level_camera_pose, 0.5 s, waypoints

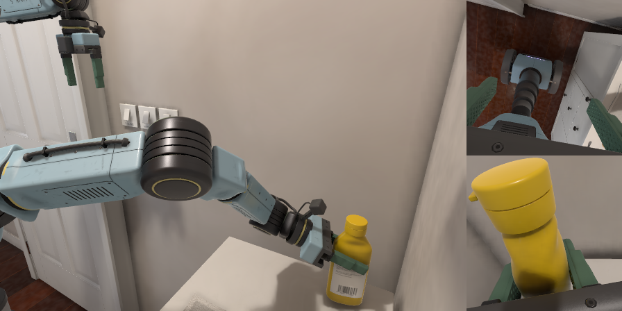R 263 410 480, 90 35 -25, -27 0 -96, 43. L -403 73 785, 0 100 0, 87 0 -49, 110. Camera 1372, 0 34 94, 100 0 0
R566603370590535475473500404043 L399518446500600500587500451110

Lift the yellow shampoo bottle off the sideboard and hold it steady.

R566593370590535475473500404031
